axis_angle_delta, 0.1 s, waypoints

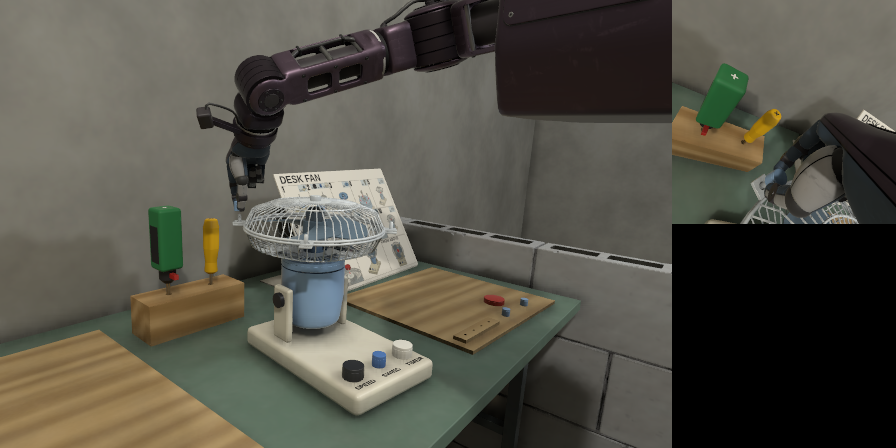R 565 99 245, 0 0 -100, 98 -19 0, 4, tips 12 27 104, 14 49 105, 6 38 52, -9 36 47, -18 35 43. Base. Camera -127 381 363, 81 -55 -20, -56 -83 4

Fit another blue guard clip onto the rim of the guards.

position: 0.1 0.0 -0.6; gripper: 0.0; thumb: 0.3 1.3 -0.4; index: 0.2 -1.1 -0.4; middle: 0.0 0.0 0.1; ring: 0.0 -0.1 0.0; little: 0.1 -0.1 0.1
base: 0.0 0.0 0.0
